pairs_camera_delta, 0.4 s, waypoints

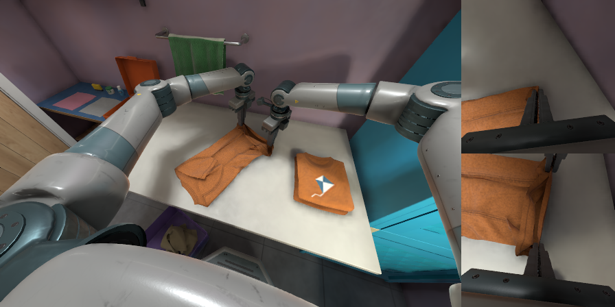R 190 -53 732, 4 57 82, 73 -58 37, 3. L 57 -166 822, 3 56 83, 72 -58 37, 5. Base. Head 18 50. Camera 568, 0 -64 -77

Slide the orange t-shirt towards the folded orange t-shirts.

R: position x=+2 y=+1 z=+4 rotation rx=+0.2 ry=+0.0 rz=-0.1 grip=+3 | L: position x=+2 y=+1 z=+4 rotation rx=+0.5 ry=+0.1 rz=-0.2 grip=+2 | base forward=+0 left=+0 turn_left=+0.0
